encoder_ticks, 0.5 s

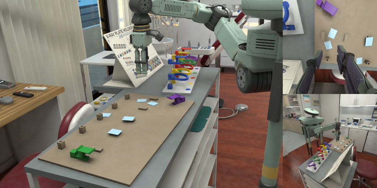R joints 41 115 -69 106 119 -101 50, 628 140 160, 2 0 -100, -39 92 -1, 36. Torso joints 617. Base. Camera -137 894 468, 67 -64 -37, -71 -70 -7
2514,3357,1261,3256,3402,902,2612,36,617,0,0,2048

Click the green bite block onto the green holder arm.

2289,3347,1208,3210,3371,920,2794,36,617,0,0,2048
